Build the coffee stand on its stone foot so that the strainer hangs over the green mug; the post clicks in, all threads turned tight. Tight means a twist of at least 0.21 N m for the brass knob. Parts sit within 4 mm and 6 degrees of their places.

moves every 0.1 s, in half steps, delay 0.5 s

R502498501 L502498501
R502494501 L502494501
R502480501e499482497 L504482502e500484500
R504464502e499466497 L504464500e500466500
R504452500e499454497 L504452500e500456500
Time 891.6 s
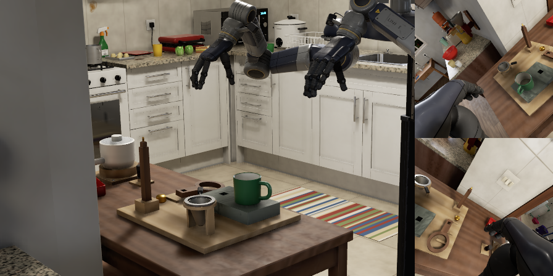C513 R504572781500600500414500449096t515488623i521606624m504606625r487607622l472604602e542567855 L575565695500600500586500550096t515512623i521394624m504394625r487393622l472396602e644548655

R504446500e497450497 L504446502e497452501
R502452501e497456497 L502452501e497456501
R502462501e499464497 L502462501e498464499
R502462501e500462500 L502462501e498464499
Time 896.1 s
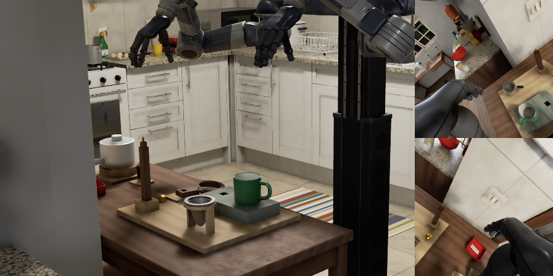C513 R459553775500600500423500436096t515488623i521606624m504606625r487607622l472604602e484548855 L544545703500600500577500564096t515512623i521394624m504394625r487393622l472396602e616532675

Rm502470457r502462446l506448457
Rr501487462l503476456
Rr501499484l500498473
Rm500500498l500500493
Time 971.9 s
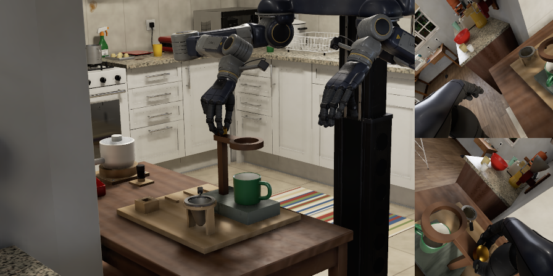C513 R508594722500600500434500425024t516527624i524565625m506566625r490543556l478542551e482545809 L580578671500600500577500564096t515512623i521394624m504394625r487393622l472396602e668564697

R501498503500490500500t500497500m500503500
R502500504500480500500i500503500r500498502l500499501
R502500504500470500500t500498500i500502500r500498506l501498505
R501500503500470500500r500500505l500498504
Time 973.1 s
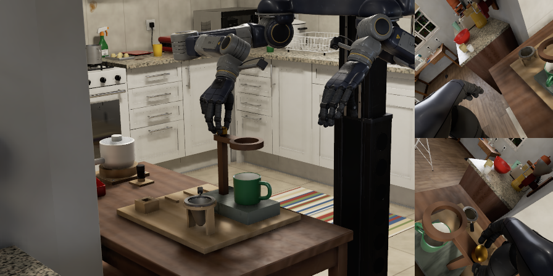C513 R507594722500600500450500413035t515522624i524572625m506572625r490541562l478539557e481546814 L580578672500600500577500564096t515512623i521394624m504394625r487393622l472396602e668564697

Rr500499501
R500500504
Re499492502
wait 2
R501502503500504500500t500501500
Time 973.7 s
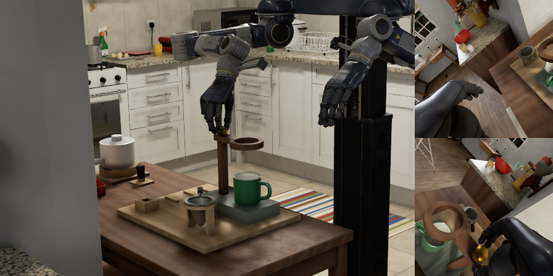C513 R507594722500600500450500413035t515522624i524572625m506572625r490540565l479539560e481546814 L580578672500600500577500564096t515512623i521394624m504394625r487393622l472396602e668564697

R501504503500506500500t500508498i500497499m500497499r500500499l500500499
R502504501t500504500i500497500m500497500r500500501l500501500
R502502501500500500500t500510500i500489500m500489500
Rt501509498i499496499m500496499r500500499l500500499
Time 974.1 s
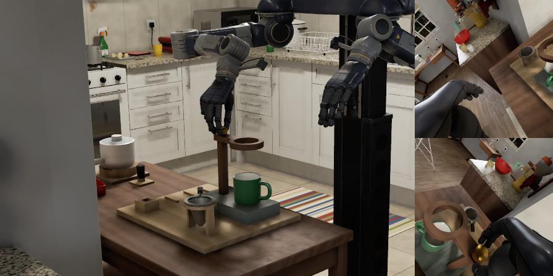C513 R507594722500600500450500413035t515522624i524572625m506572625r490540566l479539560e481545815 L580578672500600500577500564096t515512623i521394624m504394625r487393622l472396602e669564697

Rt502521493i498492497m500492496r500500497l500500497
R500498504t504532486i498488495m500488493l501500497
R498496503500502500500r500500497l501501497
R499496502500512500500t504531486i498484495m499483493r500500497
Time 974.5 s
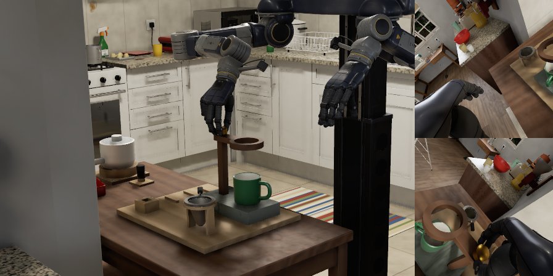C513 R508595722500600500448500414026t515527624i524567625m506567625r490540566l479539560e481545814 L580578672500600500577500564096t515512623i521394624m504394625r487393622l472396602e669564697

R499496502499522502500t503531487l500500498
R499496502499530502500r500500497l500500498
R499496502500536500500m500485494l500500498
R496496502500538500500e510494464
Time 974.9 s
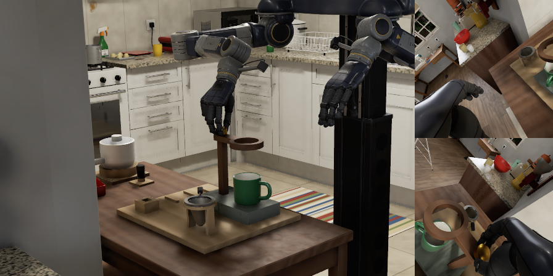C513 R508595722500600500447500415021t515531623i524566624m506567624r490540562l479540556e481546814 L580578672500600500577500564096t515512623i521394624m504394625r487393622l472396602e669564697

R496496502500536500500t508531486r500501498l500501498
R498496503500536500500
R497496505500538500500
R497496505502538501500r500501498l500501499
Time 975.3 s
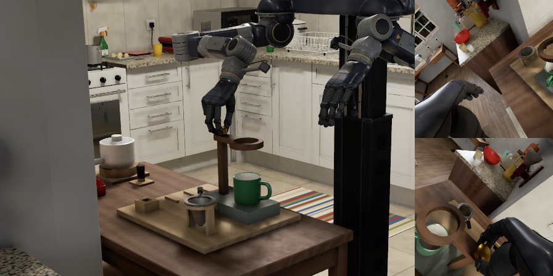C513 R508595722500600500432500427020t512531623i524565624m505566624r490540560l479540554e483546808 L580578672500600500577500564096t515512623i521394624m504394625r487393622l472396602e669563697

R498496503502536501500e514494466
R498496503500532500500t510532486r500501499
R498496503500526500500t509524491i498488497m500489496
Rt504508498i499496499m500496499
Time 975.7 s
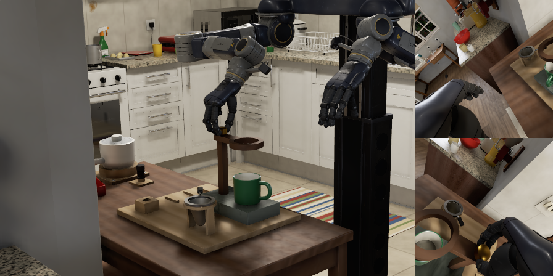C513 R508595722500600500415500448020t511531623i524565624m505566624r490541558l478541552e485546801 L580578672500600500577500564096t515512623i521394624m504394625r487393622l472396602e668564697

Rt501499500i500501500m500501500
R498496503500502500500t501498500i500503500m500502500
Rt501498500i500504500m500504500
R503498502500492500500t501498500i500504500m500504500
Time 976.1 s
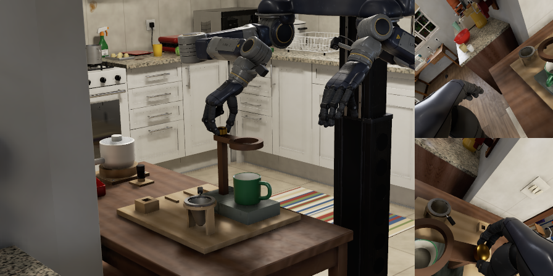C513 R508595722500600500405500469019t510531623i524565624m506565624r490542556l478542551e488546795 L580578672500600500577500564096t515512623i521394624m504394625r487393622l472396602e668564697

R503500502500478500500i500501500m500501500
R501500503500456500500
R500500504500436500500e473492559
R499500506500428500500t501497500m500501500r500499502l500499501
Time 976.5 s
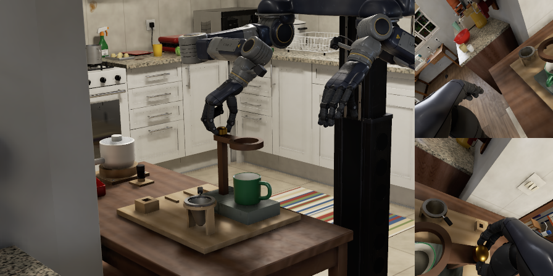C513 R507595722500600500404500471026t510527624i525567625m506567624r490542556l478542551e488546795 L580578672500600500577500564096t515512623i521394624m504394625r487393622l472396602e668564697

R500498504500432500500l500499502
R501498503498448499500t503498500i499501500l500499503
R501498503498468499500t504504501i499498501m500498501r500499508l501498507e493498531
R501498503500484500500t503508501i499494501m500494501
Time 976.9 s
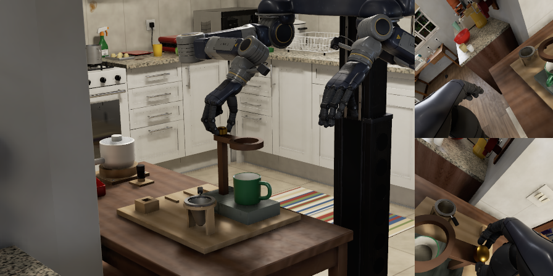C513 R507595722499600500422500437028t510526624i525568625m506568624r490542556l478542551e484545803 L580578672500600500577500564096t515512623i521394624m504394625r487393622l472396602e668564697

R501498503500494500500t502508499i499497500m500497500r500500505l501499504
R501500503t503520494i499491497m500492497r500501499l500500499
R501500503500502500500t504531487i498486494m500487493r500500497l501500497
Rt504533486i498484494m500486493
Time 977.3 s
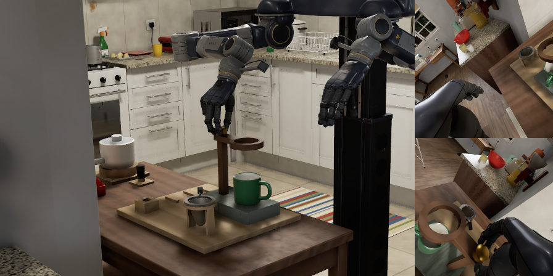C513 R507595722500600500447500415028t514525624i524568625m506568625r490540562l478539557e481546813 L580578672500600500577500564096t515512623i521394624m504394625r487393622l472396602e668564697

R502498501500502500500t504533486i498482494m499484493r500500497l501501497
R502498501500512500500r500500497
R502498501500524500500l500500498
R502498501500532500500r499500497l500500498
